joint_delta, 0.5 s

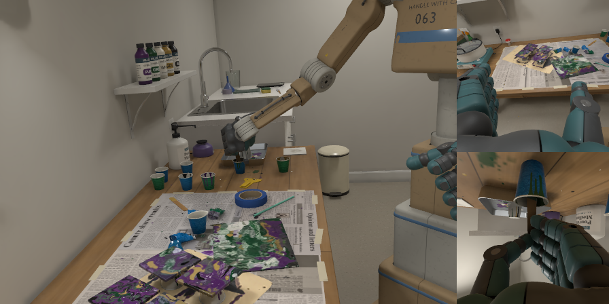R joints 21 29 39 -34 -85 24, 351 -729 888, -38 -82 -42, 91 -42 -2, 0, tips 0 -12 179, 43 6 183, 14 6 183, -14 6 183, -43 6 183. L joints 10 32 89 81 -51 29, 626 266 1057, 68 -61 -41, -70 -71 -9, 156, tips 0 97 180, 43 -93 183, 14 -93 183, -14 -93 183, -43 -93 183. Torso joints 695. Camera 1302 610 1323, -54 -79 -28, -81 58 -9

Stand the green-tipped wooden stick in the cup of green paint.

R506498486498507505501t500517492i500493497m500493497r500493497l500493497
